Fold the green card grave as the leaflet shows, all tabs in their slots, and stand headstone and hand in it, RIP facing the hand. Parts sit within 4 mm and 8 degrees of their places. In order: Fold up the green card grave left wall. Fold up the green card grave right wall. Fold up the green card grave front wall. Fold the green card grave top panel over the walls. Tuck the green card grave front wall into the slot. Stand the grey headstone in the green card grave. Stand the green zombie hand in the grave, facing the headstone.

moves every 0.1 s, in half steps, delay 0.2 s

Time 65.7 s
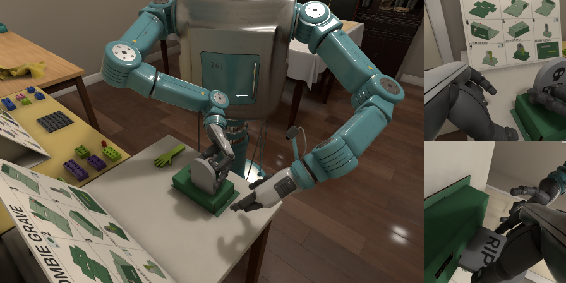C538 R494622367443544430577499436052t515502626i515592627m506545563e438565414 L518622350448574542563500577044t515494624i515413625m506456574e607583401

Ri500501500
Rt500499500i500501500
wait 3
Rt500493499i500505499m500500502
Rt500488497i500511497m500499506
Rt500488498i500512497
Rm500500506
Rm500500506
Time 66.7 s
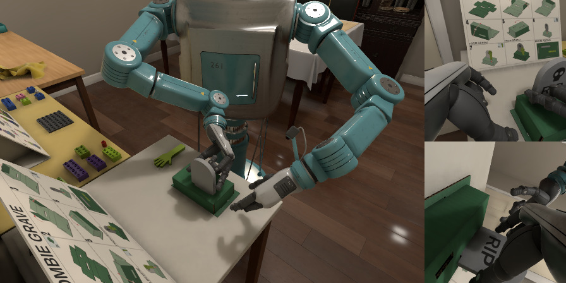C538 R494622367443544430577499436066t515492624i515601625m506544567e438565414 L517622350448574542563500577044t515494624i515413625m506456574e607583401

Rt500499500i500502500m500500505
hold
Rm500500502
Rm500500501
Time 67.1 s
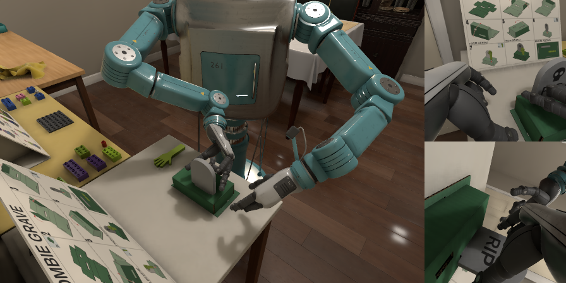C538 R494622367443544430577499436071t515488623i515605624m506544573e438565414 L517622350448574542563500577044t515494624i515413625m506456574e607583401

hold
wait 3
R507488510e501504502
R516476520e499512503
R519470524
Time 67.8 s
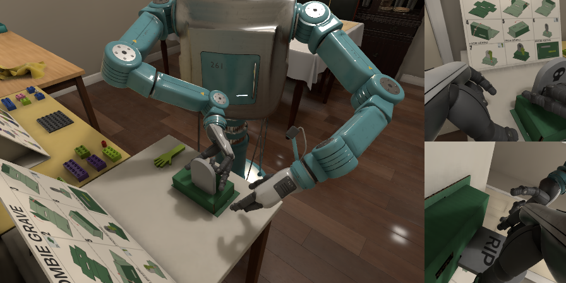C538 R494622367443543430577500436071t515488623i515604624m506544574e438565414 L518622350448574542563500577044t515494624i515413625m506456574e607583401

R515474519
R510484510
R505494504
hold
